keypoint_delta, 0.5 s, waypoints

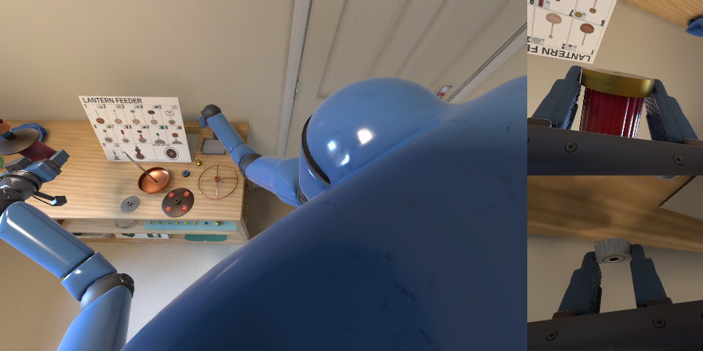R -304 667 717, -40 73 55, -81 0 -59, 32. L -681 456 330, -38 38 84, -91 0 -41, 65. Base. Camera 1584, 0 86 51, 100 0 0

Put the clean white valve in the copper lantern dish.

R489396371461500480485500472 L501499499509499505489499496 B500500500
